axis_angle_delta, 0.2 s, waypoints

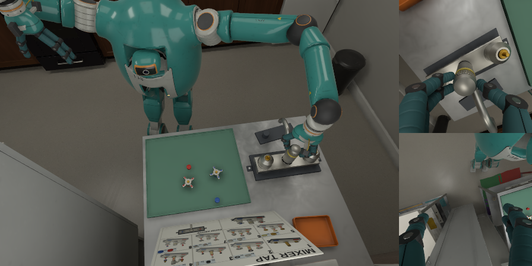R 289 -247 389, 0 0 -100, 0 100 0, 126, tips 0 -75 146, 12 74 147, -12 74 147. L 393 595 136, -1 0 -100, -28 -96 1, 36, tips 0 27 145, 12 -26 146, -12 -26 146. Base. Camera 795 306 877, -50 -7 -86, -13 99 -1

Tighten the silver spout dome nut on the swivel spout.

left position: 0.0 0.0 0.0; rotation: -0.22 0.10 -0.97 0.1; gripper: 4.5; thumb: 0.0 0.5 0.0; index: 0.0 -0.4 0.0; middle: 0.0 -0.5 0.0
base: 0.0 0.0 0.0
